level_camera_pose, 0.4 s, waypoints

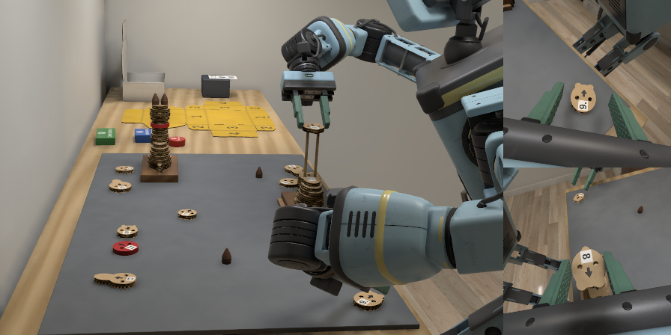R 141 303 1319, 10 63 -77, -99 0 -13, 44. L 191 452 907, 56 56 61, 73 0 -68, 63. Base. Camera 515, 1 30 96, 100 -4 0
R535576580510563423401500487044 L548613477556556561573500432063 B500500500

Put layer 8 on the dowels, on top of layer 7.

R535581580510563423401500487035
